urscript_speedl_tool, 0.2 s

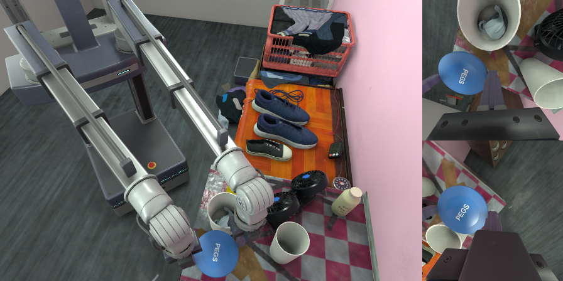R -57 718 149, 10 99 -6, -94 7 -34, 0. L 76 718 199, -4 99 -11, 94 7 33, 0. Camera 912, -1 80 61, 100 1 0

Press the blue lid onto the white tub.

speedl(in_tool([0.000, 0.000, 0.000, 0.00, 0.00, 0.00]), a=5) # right
rq_move(254) # right
speedl(in_tool([0.000, 0.000, 0.000, 0.00, 0.00, 0.00]), a=5) # left
rq_move(255) # left
